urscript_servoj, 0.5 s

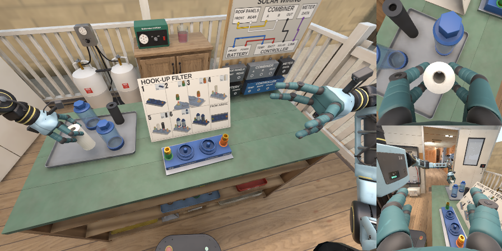R joints 16 42 18 99 -46 103 -148, 391 -262 1235, -9 99 -7, 99 9 6, 112, tips 19 -66 131, 19 66 131, -19 66 131, -19 -66 131. L joints 31 72 -26 83 -85 80 -146, 502 433 1022, 24 -36 -90, -84 -55 0, 31, tips 19 23 130, 19 -24 131, -19 -24 131, -19 25 131. Torso joints 789. Base. Camera 131 -2 1485, 65 -2 -76, -3 -100 0
servoj([0.2866, 0.7286, 0.3147, 1.7305, -0.8020, 1.8061, -2.5884]) # right
rq_move(0) # right
set_thumb([0.019, -0.066, 0.131]) # right
set_index([0.019, 0.066, 0.131]) # right
set_middle([-0.019, 0.066, 0.131]) # right
set_ring([-0.019, -0.066, 0.131]) # right
servoj([0.5457, 1.2512, -0.4569, 1.4538, -1.4913, 1.3884, -2.5545]) # left
rq_move(183) # left
set_thumb([0.019, 0.023, 0.130]) # left
set_index([0.019, -0.024, 0.131]) # left
set_middle([-0.019, -0.024, 0.131]) # left
set_ring([-0.019, 0.025, 0.131]) # left
set_torso([0.789])
set_base([0.000, 0.000, 0.0000])

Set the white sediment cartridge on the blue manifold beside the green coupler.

servoj([0.2868, 0.7287, 0.3147, 1.7297, -0.8022, 1.8065, -2.5887]) # right
servoj([0.8160, 1.2337, -0.4320, 1.5149, -1.5017, 1.6676, -2.3839]) # left
rq_move(217) # left
set_thumb([0.019, 0.014, 0.128]) # left
set_index([0.019, -0.009, 0.126]) # left
set_middle([-0.019, -0.009, 0.126]) # left
set_ring([-0.019, 0.010, 0.126]) # left
set_base([0.000, 0.000, -0.0001])
